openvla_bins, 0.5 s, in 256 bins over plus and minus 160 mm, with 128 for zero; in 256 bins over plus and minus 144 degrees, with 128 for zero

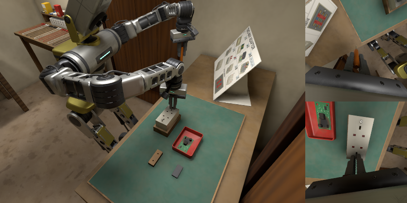R 94 21 804, 5 73 68, -97 -13 22, 6. L 148 -246 886, 5 73 69, -97 20 -14, 15. Base. Camera 668, -5 -73 -68

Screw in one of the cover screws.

128 128 128 128 128 128 45 128 128 128 128 128 128 0 128 128 128
